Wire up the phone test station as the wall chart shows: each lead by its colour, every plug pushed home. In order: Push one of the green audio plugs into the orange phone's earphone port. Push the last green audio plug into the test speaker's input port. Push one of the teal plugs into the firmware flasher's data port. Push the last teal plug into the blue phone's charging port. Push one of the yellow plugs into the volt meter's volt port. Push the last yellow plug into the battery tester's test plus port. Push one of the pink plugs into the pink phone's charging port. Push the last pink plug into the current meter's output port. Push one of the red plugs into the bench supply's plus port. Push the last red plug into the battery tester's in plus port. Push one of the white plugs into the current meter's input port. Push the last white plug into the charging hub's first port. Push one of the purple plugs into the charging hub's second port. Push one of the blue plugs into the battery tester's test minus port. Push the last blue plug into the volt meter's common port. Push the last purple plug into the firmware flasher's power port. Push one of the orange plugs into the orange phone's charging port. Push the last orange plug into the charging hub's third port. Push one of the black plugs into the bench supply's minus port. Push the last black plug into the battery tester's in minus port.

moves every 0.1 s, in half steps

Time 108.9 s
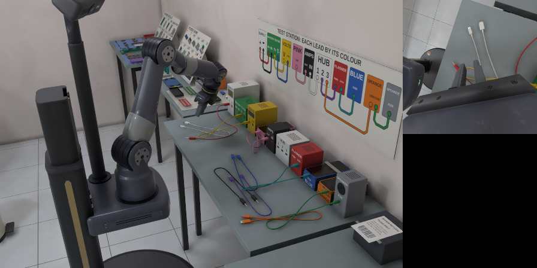C526 R492684675463590522550499587020e462592606

R465510437498440501503
R470534446499460498500
R476554461500478500500
R488550479500490500500
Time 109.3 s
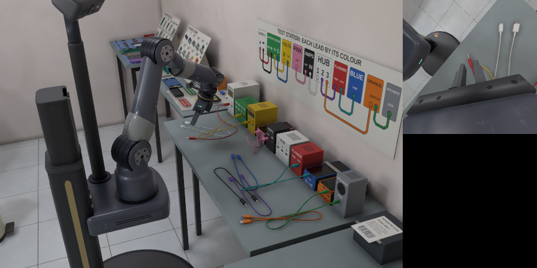C526 R485691664458591509520500598020e461592605

R497536490
R500518496
hold
R500498500
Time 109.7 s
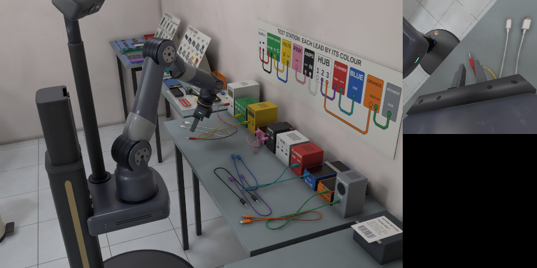C526 R485696663459591508519500598023e462593607

hold
hold
hold
R499510498
R497524499
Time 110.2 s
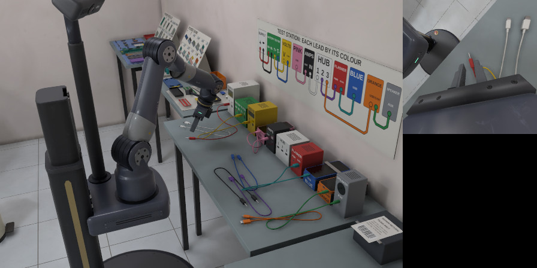C526 R485697663459591508519500598023e462593607

R497534499
R497538499500498500500
R497536499
R499530498500500500500
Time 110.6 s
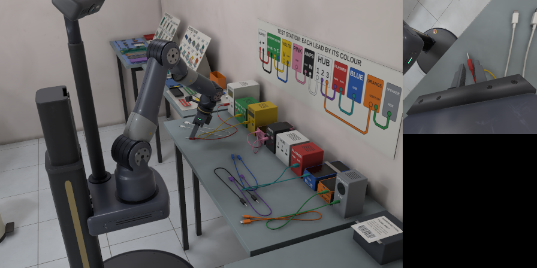C526 R485705663458591508518500598023e465596611

R501520497
R501512497
hold
hold
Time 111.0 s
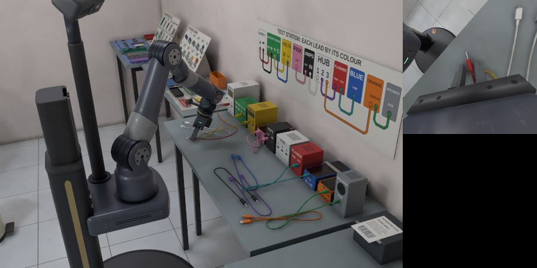C526 R485707663458591508518500598023e466597612

R499504498500500500477
hold
hold
hold
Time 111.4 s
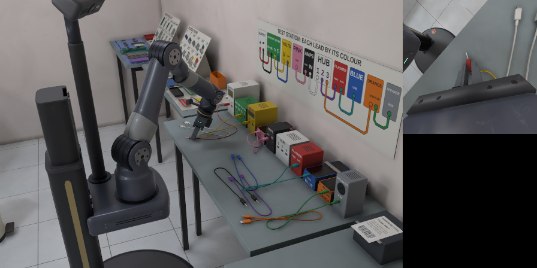C526 R485707663458590508518499598010e466597612

hold
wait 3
R501490497
R501470497
R504438500
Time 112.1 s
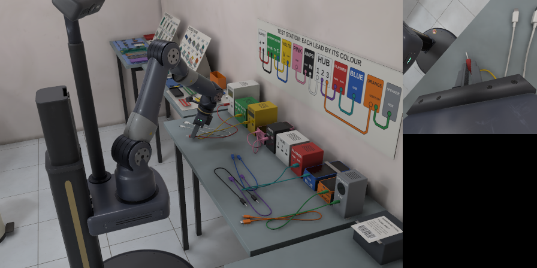C526 R485703663458591508518500598010e465596611

R509418504500504500500
R520432518500518500500
R529456534500534500500
R532480537500546500500
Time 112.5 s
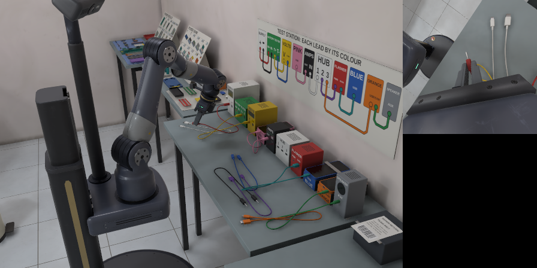C526 R490690668461591515535500594010e463593607

R530492535500554500500
R527498533500558500500
R525500530502558499500
R523498526502558499500
